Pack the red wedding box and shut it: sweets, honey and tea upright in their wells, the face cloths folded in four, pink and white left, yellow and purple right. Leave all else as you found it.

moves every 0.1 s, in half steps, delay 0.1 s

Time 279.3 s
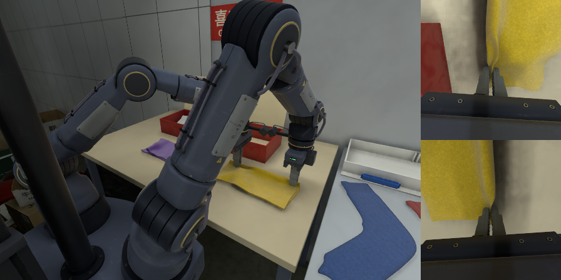C525 R565603386500600499559500581005e521498339 L524603415499600501442500419005e455520387

R498500501
hold
hold
R499498503500500500527 L499496503499500498527
R502498504 L500496504
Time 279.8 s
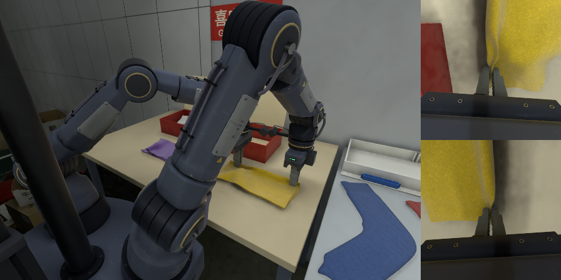C525 R565603386500600499559500581005e521499340 L524603415499600501442500419005e455520387

R502496505 L502496505500500500500
R502496504 L502496504
R500494504 L502494504
R499492503 L499494503
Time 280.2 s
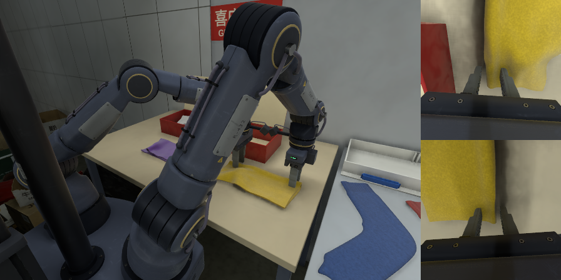C525 R566602388500600499559500581032e522499340 L525602416499600501442500419032e456521388

L498494501
hold
hold
hold
R497490499 L497492499
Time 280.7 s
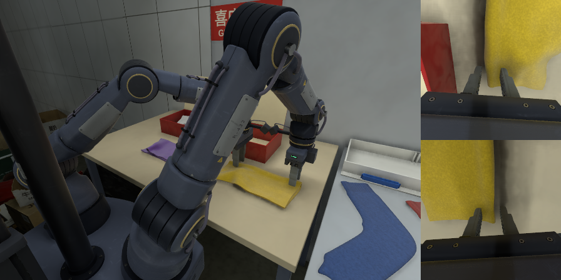C525 R566602388500600499559500581032e522499340 L525602416499600501442500419032e456521388

R497480497 L497482499
R497466497 L497466497
R496456495500502500503 L494456496
R492454497500506500500 L486454498500498500500
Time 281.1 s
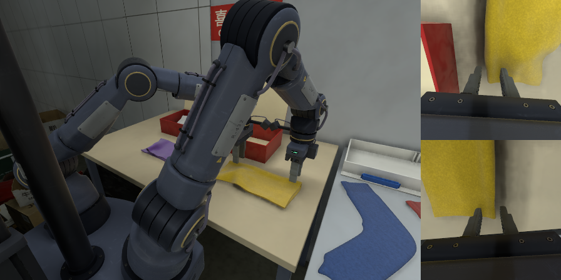C525 R566596387500600500559500581032e520497337 L525595416499600501442500419032e454519388

R487456495500512500509 L476456500500494500504
R480462494500520500500 L464460503500490500500
R474468492500528500506 L452464506499486498508
R471474494500532500500 L444468508499484498500
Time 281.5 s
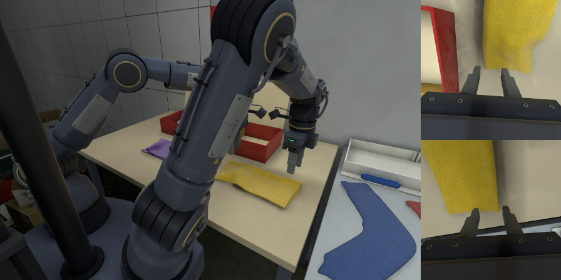C525 R562588386500600500570500571047e516495332 L518587417500600500447500415040e447512387

R469474494500534500506 L442468509500484500503
R469474494500534500500 L442470509500484500500
R470476492500534500505 L442470509500484500503e457468489
R473476493500534500500 L444470508500484500500
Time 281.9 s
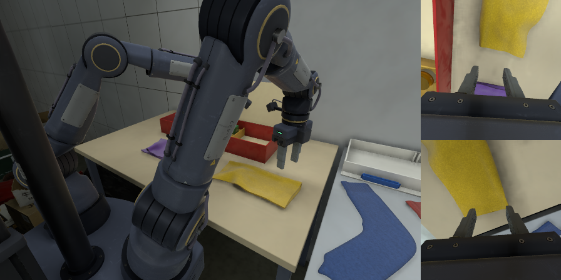C525 R557583385500600500584500554057e513494328 L508582418500600500457500410046e440505386

R473478495500530500500 L448472506498486501500
R478482495500522500500 L460480505498490501500
R485488496500514500500 L473488503500494500500
R493494499500508500500 L487492501
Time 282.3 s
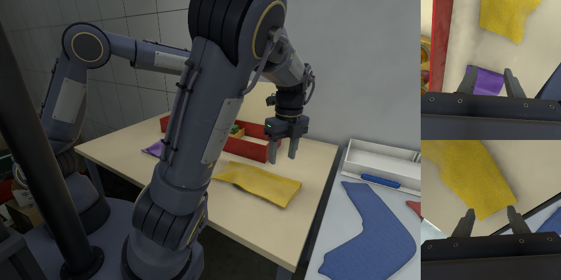C525 R552579384500600500593500536058e510493323 L498577420501600500465500406046e430499384

R496498500500502500503 L494496501500498500500
R497498499
hold
hold
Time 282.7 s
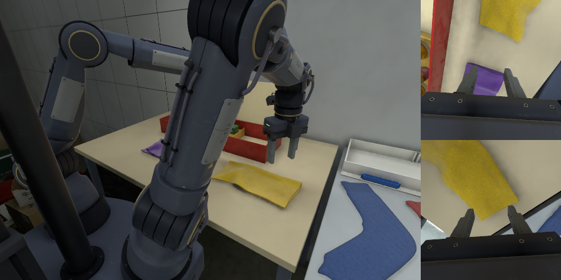C525 R552579384500600500594500535061e510493323 L497576420501600500466500406046e430499384

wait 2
R496500500500506500500
R493502503500512500500
R487506506500520500500
R482508508500526500500
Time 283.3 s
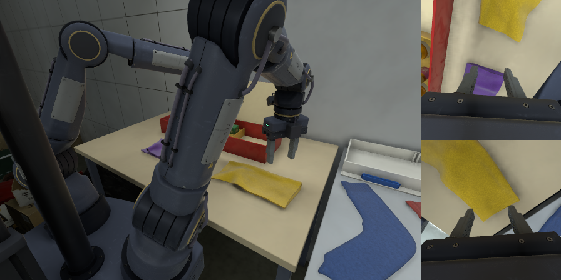C525 R551580384500600500596500529061e510493323 L497576420500600500466500406046e430499384

R480510509500532500500
R481510511500534500503
R480510509500534500500
R480510509500534500500
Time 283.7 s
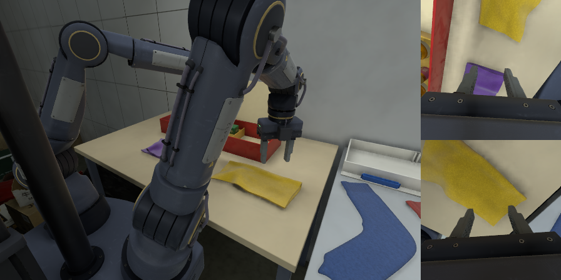C525 R548582386500600500600500508061e510493324 L497576420500600500466500406046e430499384

R481510511502534499500
R481510511500534500504
R480510509500534500500
R480510509500536500500
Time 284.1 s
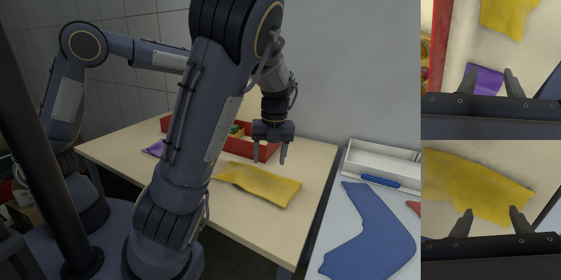C525 R543585389500600500598500479065e510493326 L497576420500600500466500406046e430499384

R480510509500534500500
R480510509500534500500
R481510511500532500500
R483510510500528500500
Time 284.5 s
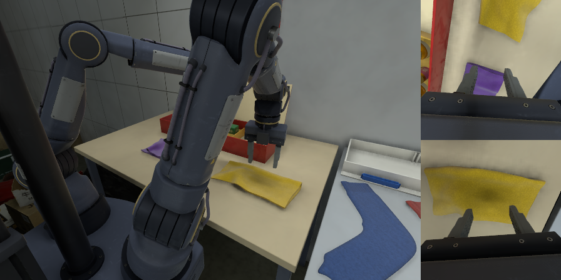C525 R539587391500600500589500454065e510493328 L497576420500600500466500406046e430499384

R485506507500522500500
R490502502502516499500
hold
R497500499500502500500
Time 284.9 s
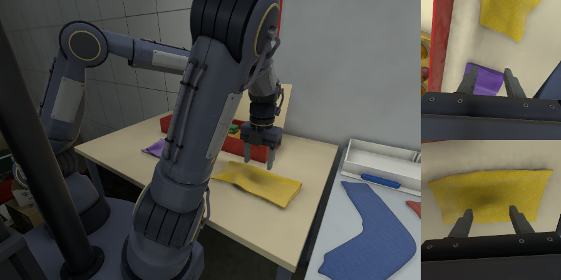C525 R537589392500600500581500441065e510493328 L497576420500600500466500406046e430499384

hold
hold
R497506499
R499514498
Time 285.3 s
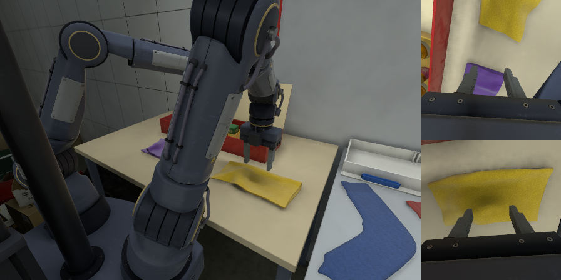C525 R537589392500600500581500441065e510493329 L497576420500600500466500406046e430499384

R499528498
R502538499
R502544499
R501542497
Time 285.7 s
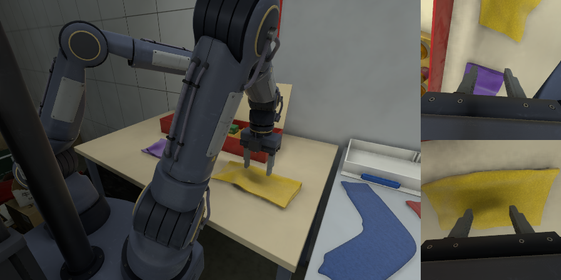C525 R538596392500600500581500441065e512494334 L497576420500600500466500406046e430499384

R499532498
R499520498
R499508498
hold
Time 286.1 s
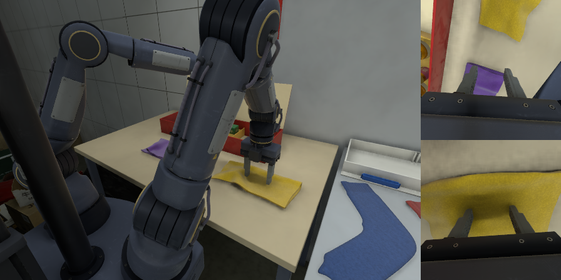C525 R538603392500600500581500441065e513494337 L497576420500600500466500406046e430499384

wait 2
R497500499
R497502499
R497504499
R497504499500500500492
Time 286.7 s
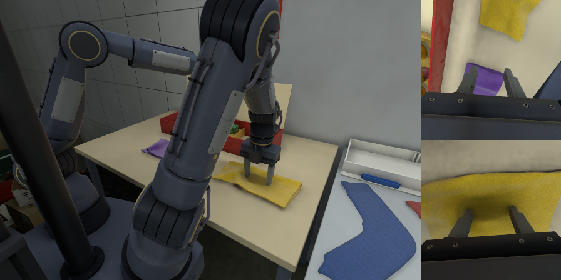C525 R538603392500600500581500441065e513495337 L497576420500600500466500406046e430499384

R497504499
R497504499
hold
R499502498500500500492
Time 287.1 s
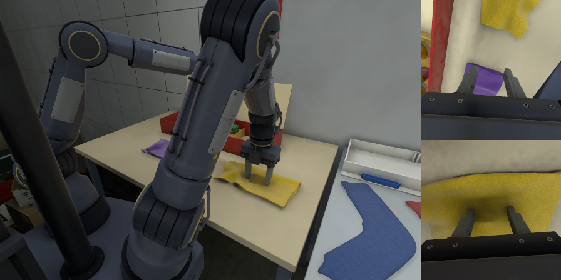C525 R538604392500600500581500441057e513495338 L497576420500600500466500406046e430499384

hold
R497504499
hold
R497502499500500500492
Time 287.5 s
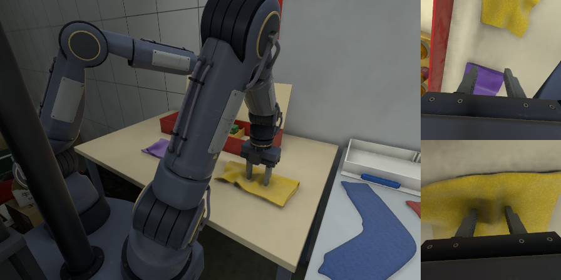C525 R538604392500600500581500441049e513495338 L497576420500600500466500406046e430499384

hold
R497504499
hold
R497502499500500500492
hold
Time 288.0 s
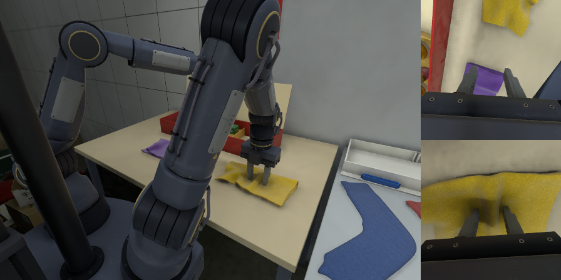C525 R538604392500600500581500441036e513495338 L497576420500600500466500406046e430499384

R497504499
hold
R497504499500500500492
hold
